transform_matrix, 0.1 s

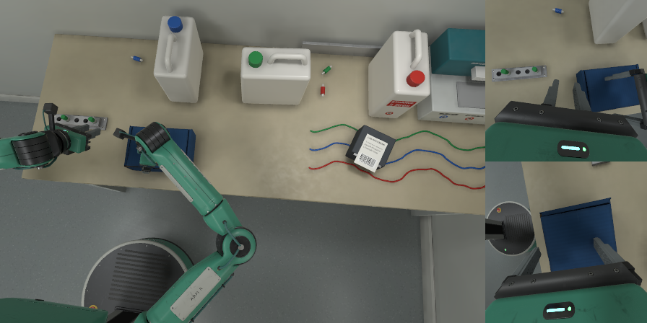R 632 -157 922, -4 37 -93, 100 6 -2, 109. L 667 1 1012, 52 -12 -84, -21 -98 1, 30. Base. Camera 454 -518 1883, 20 4 -98, 13 -99 -2
right matrix: -0.051 0.998 -0.039 0.632 0.927 0.062 0.371 -0.157 0.372 -0.017 -0.928 0.922; gripper: 0.109
left matrix: 0.825 -0.208 0.525 0.667 -0.171 -0.978 -0.119 0.001 0.538 0.008 -0.843 1.012; gripper: 0.030
base: 0.000 0.000 0.000

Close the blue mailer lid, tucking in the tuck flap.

right matrix: -0.042 0.997 -0.063 0.631 0.928 0.062 0.367 -0.157 0.369 -0.043 -0.928 0.914
left matrix: 0.824 -0.207 0.527 0.667 -0.170 -0.978 -0.119 0.001 0.540 0.008 -0.842 1.013
